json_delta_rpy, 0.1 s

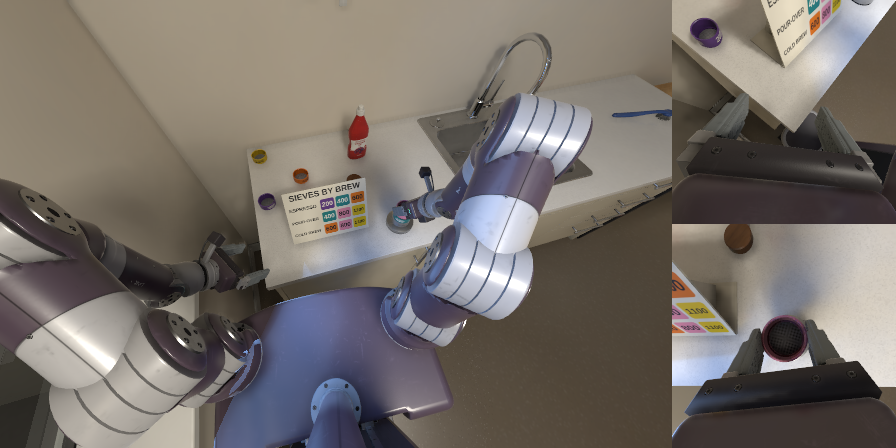R 383 -321 93, 53 10 -84, 19 -98 1, 59. L 289 159 119, 41 -54 -74, -82 -58 -3, 94. Camera 6 -14 732, 49 -10 -86, -21 -98 0

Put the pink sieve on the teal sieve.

{"right": {"position": {"x": -0.2, "y": -0.2, "z": -1.5}, "grip": 0.56}}
